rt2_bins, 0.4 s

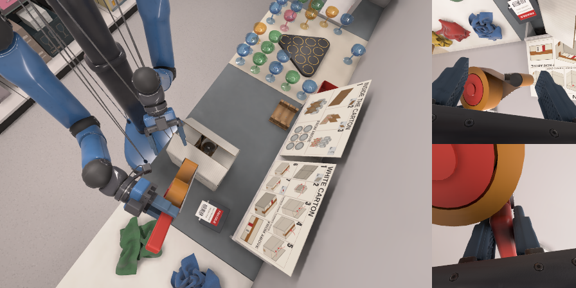R 674 -96 501, 88 43 -20, -14 65 75, 26. L 477 9 432, 69 -18 -70, 24 97 0, 89. Base. Camera 715 -29 1105, -22 24 -94, 58 81 7

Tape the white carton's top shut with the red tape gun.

0 127 148 160 105 89 166 255 128 128 128 128 128 128 15 128 128 128
